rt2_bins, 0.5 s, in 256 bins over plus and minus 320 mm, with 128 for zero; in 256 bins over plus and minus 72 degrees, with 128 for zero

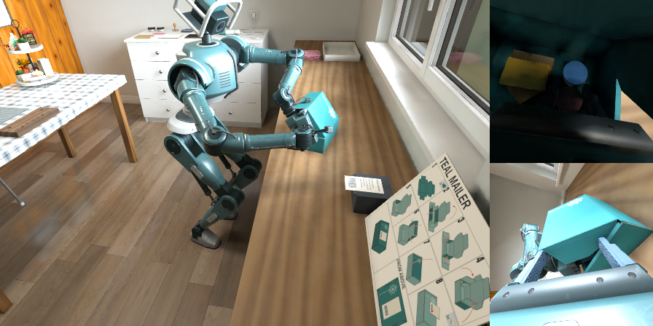R 517 -108 129, -8 98 -19, 48 -13 -87, 100. L 506 -40 33, 63 -8 -77, -13 -99 0, 42. Base. Camera 705 -1235 694, -32 76 -56, 93 37 -4

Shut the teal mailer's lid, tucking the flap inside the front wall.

0 128 128 128 128 128 128 23 128 128 128 128 128 128 119 128 128 128
